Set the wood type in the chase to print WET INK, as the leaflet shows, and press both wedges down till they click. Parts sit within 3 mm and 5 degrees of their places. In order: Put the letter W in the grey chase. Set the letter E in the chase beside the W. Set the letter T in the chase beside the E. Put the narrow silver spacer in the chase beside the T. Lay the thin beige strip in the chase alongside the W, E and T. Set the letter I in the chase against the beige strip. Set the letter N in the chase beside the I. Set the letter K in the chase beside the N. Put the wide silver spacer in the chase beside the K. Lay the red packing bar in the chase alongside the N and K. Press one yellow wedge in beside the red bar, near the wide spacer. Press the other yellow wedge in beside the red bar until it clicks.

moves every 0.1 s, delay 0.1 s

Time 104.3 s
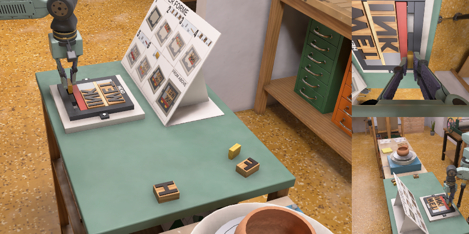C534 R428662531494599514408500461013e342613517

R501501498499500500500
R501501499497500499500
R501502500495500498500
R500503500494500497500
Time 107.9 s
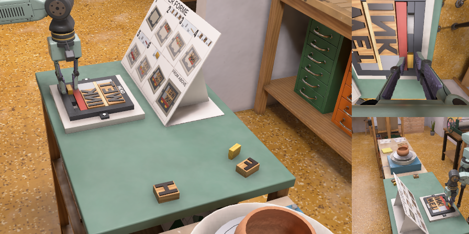C534 R428666531501600500408501461024e340620518

R512481493500503500503
R527486486500508500503
R541494479500511500503
R548499475500513500500
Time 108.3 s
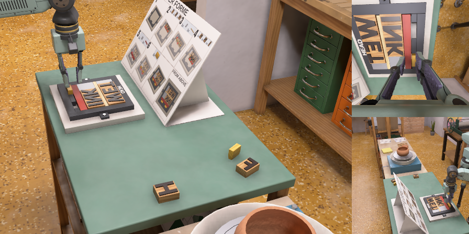C534 R434659529501600501406501466027e345617520

R548500474500513500500
R547500475500513500500e548491511
R548500475500513499500
R548500474500513499500
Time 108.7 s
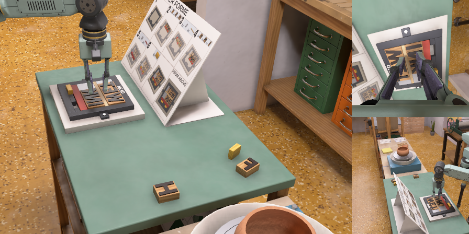C534 R454659518500600500401500484027e366613527

R549500474500513500500
R549501475500513500500
R548500475500513499500
R547500475500513499500
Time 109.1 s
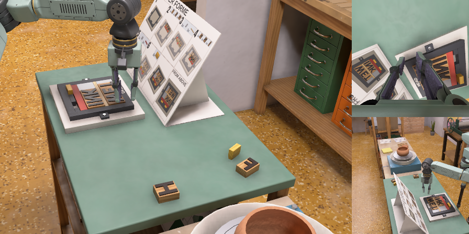C534 R472659509500600500400500501027e389611529

R549500474500514499500
R549500474500514499500
R547500475500513499500
R548500475500513499500
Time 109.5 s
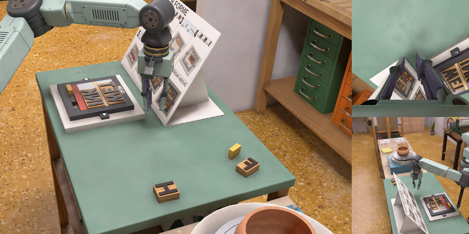C534 R496659497500600500403500523027e411612526

R549501475500513499500
R549500475500513499500
R548500476500513499500
R549500475501513499500
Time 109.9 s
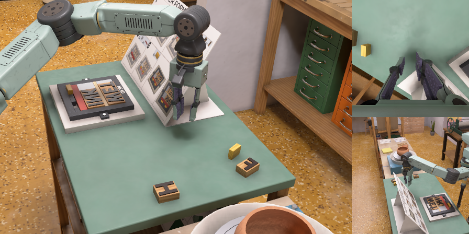C534 R514659488500600500408500539027e433614517

R547501476501512499500
R546502476500512499500
R544505478500512499500
R532508484501509499500
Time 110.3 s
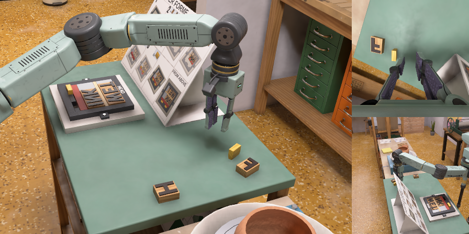C534 R537659476499600500418500557027e452616501

R517510492501505499500
R507508498
R502504501
hold
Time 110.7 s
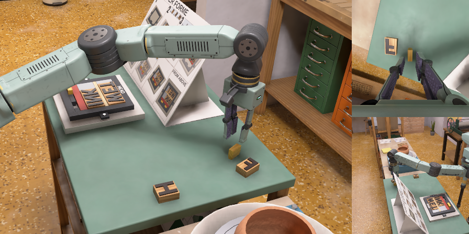C534 R546662472499600500424499565027e460619492

R500500501
hold
hold
R500509500
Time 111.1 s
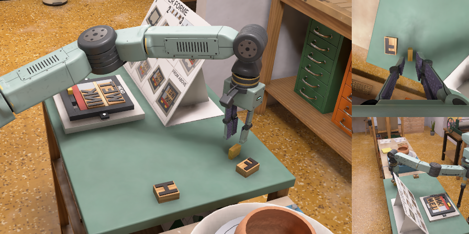C534 R546663472500600500424500564027e460619493

R500518500
R500521500500501500500
R500518499
R500511499
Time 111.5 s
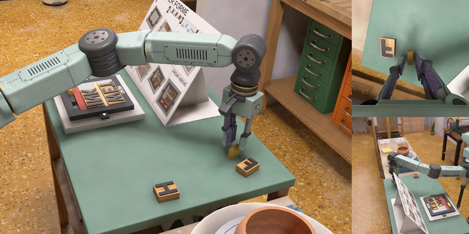C534 R546669472500600500424500565027e460622494

hold
R500501500
R500500500499500500473
hold
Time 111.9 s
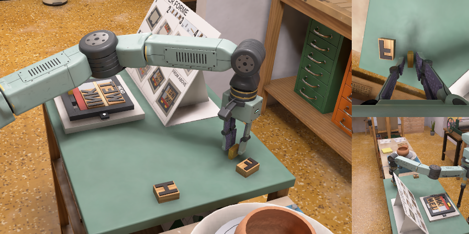C534 R546672472500600500424500565027e460623495

R500500500500500500500
hold
R500501500
hold
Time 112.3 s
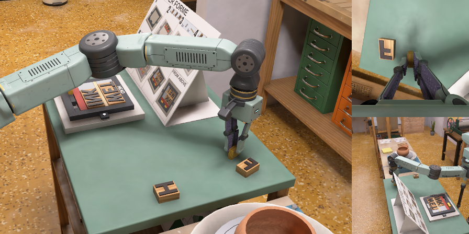C534 R546671472500600500424500565013e460623495

hold
hold
hold
hold
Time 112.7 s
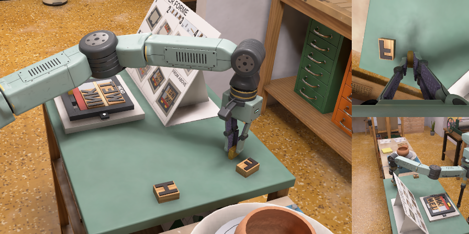C534 R546672472500600500424500565013e460623495

R500496500
R500491500
R500482500
R498474500
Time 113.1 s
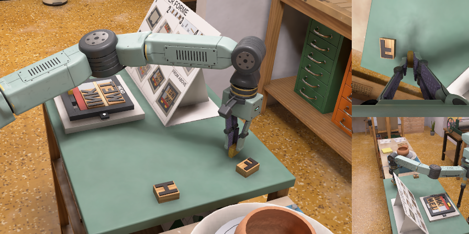C534 R546669472500600500424500565013e460622495

R490465504500497500500
R480464508500494500500
R466474514500490500500
R457490518500487501500
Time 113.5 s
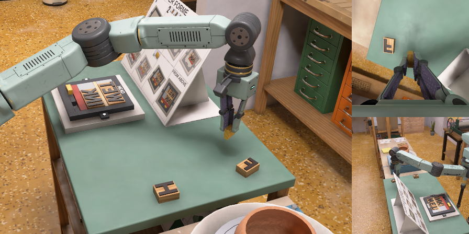C534 R540655474501600500420500561013e456616496

R451498520499486501500
R451500520499486501500e456491536
R450500520500486501500
R450500520499485501500
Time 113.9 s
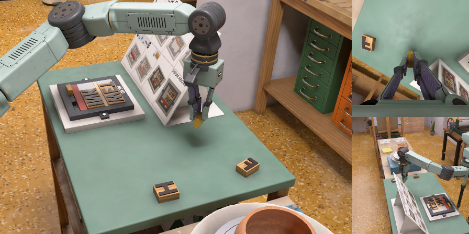C534 R520654482501600501410501543013e439611512

R451501520499485501500
R452500520499486501500
R451500519500486501500
R451500520500485501500
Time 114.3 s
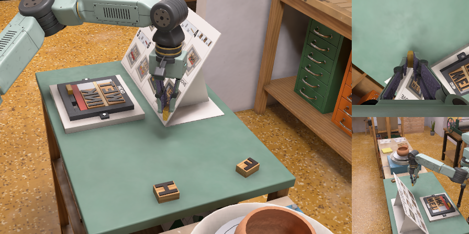C534 R499654490501600500403501523013e418609522

R450500520499485501500
R451500520499486501500
R451501520499486502500
R451501520500485501500
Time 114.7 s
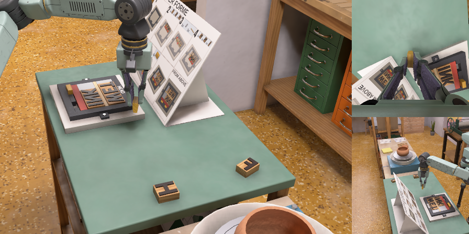C534 R480654497501600500400501505013e396608527

R451500520500486501500
R451500519500486501500e446501495
R451500520499485501500e445502492
R451501520499485501500
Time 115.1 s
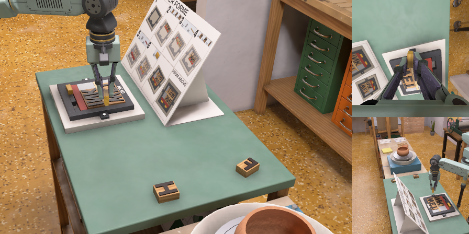C534 R460654505501600501401501484013e373609527

R453503519499487501500
R457507517500488501500
R470510512500491501500
R485512506500495501500
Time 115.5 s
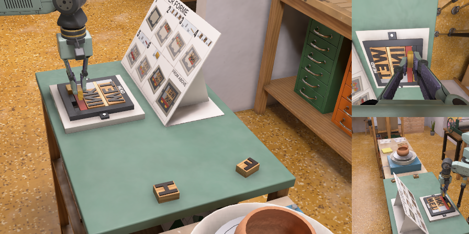C534 R438656513500600500407500463013e351612522

R496509503
R499504501
hold
hold
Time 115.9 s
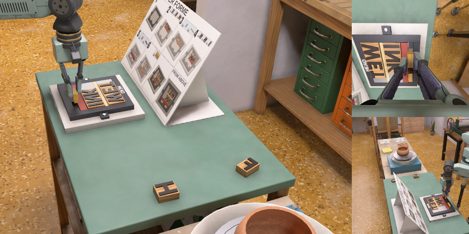C534 R436659514500600500408500461013e347614521

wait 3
R501503499505500501500
R502507497510500503500
R502509496511500505500
R502508496510500504500
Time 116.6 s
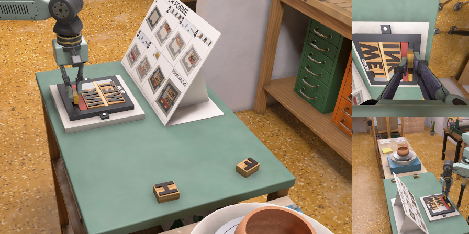C534 R436660513498600507408500461013e349612520

R501505497506500502500
R500502497e504504503
R501501498499500500500e502507504
R501501499498500499500e500507503
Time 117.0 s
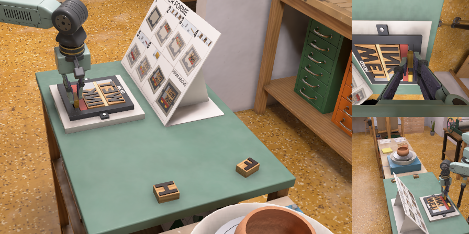C534 R437662512493598516408500461013e352609521

R501502500496500498500
R500503501493500497500
R499504502491500496500
R499504503491500496500
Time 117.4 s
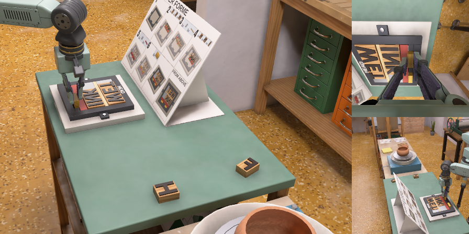C534 R436663512495599511408500460013e351612522

R499502502494500498500
R500501501
hold
hold
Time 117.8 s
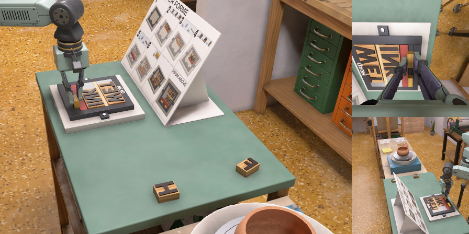C534 R436664513499600503408500461013e348617522

R500503500498500499500
R500506501497500498500
R500507501
R499506500
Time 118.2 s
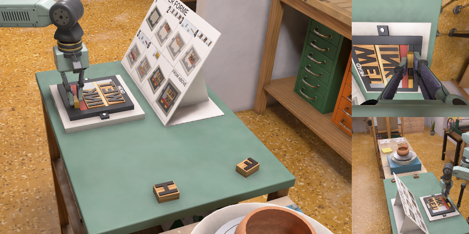C534 R436665513500600501408500461013e347619522

R500506500
R500508500
R500509500
R501510500
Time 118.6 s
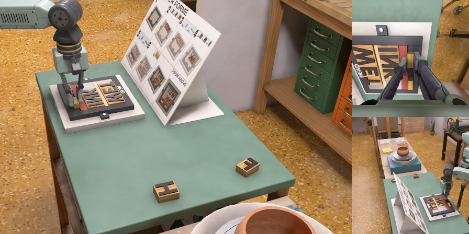C534 R436666513501600500408501461013e347620522

R501510500
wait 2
R500506500
R500502500
R500500500
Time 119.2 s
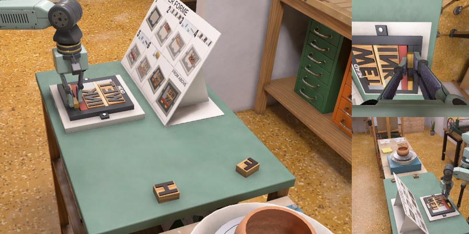C534 R436667513501600500408501461013e347620522

R500498500
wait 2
R500499500
R500499500500500500511
hold
R500500500
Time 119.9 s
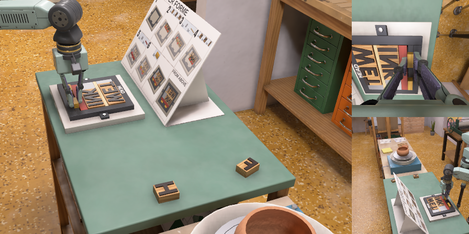C534 R436667513501600500408501461013e347620522

hold
R500500500
R500496500
R500490500
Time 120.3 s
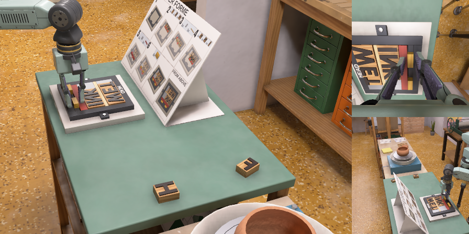C534 R436666513501600500408501461024e347620522

R500481501501500499500
R501473502503499497540
R503468506508498493540
R505469509513497490540
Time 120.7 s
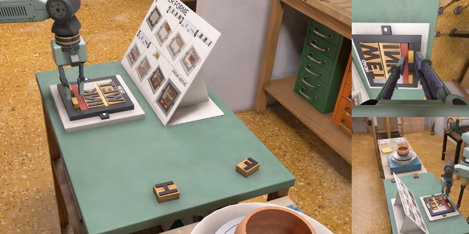C534 R436659514503600502408503460024e346617521

R506474510515497489540
R506479510515498489540
R506483511515498489540
R506485511516498489538
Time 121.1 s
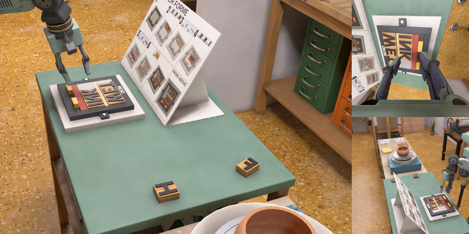C534 R438647518517596523412525460052e342613517

R506487511516499489500
R506488511516500489500
R506488511516501489500
R505488510517501490500
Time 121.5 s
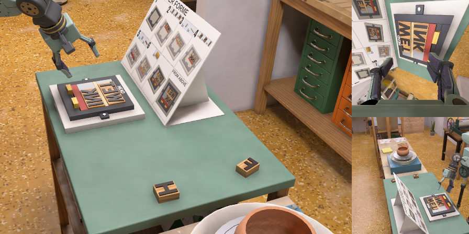C534 R441641523531584545418547467088e337614514

R505487510517502491500
R505488510516502492500
R505490508513502493500
R503493506509501495500
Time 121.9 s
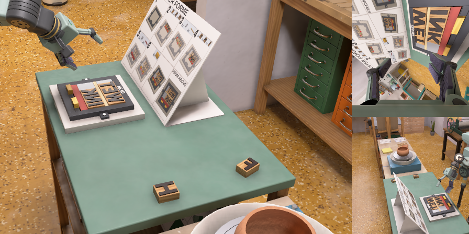C534 R443636527542566562425564483090e332616511

R502496504506501497500
hold
hold
hold
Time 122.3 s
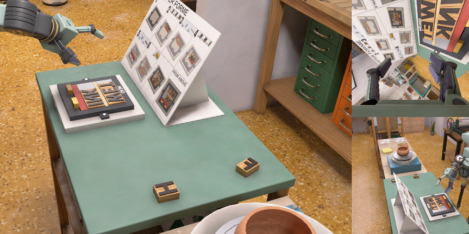C534 R444634529546558568428569490090e330618511

hold
hold
R500499500
hold
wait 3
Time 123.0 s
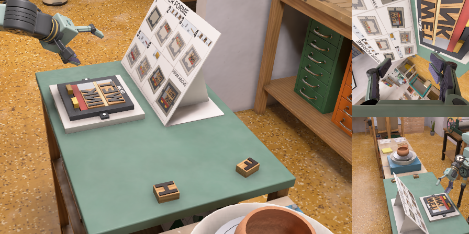C534 R444634529546558568428569490090e331618511

hold
hold
hold
hold
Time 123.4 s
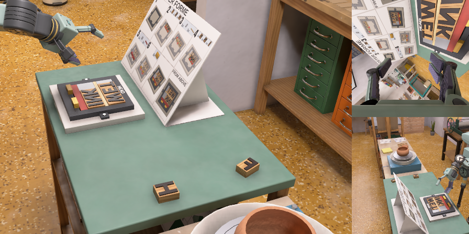C534 R444634529546558568428569490090e331618511

hold
hold
hold
hold
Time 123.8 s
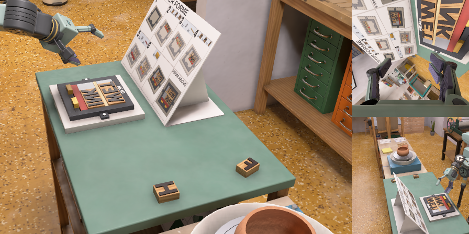C534 R444634529546558568428569490090e331618511

done
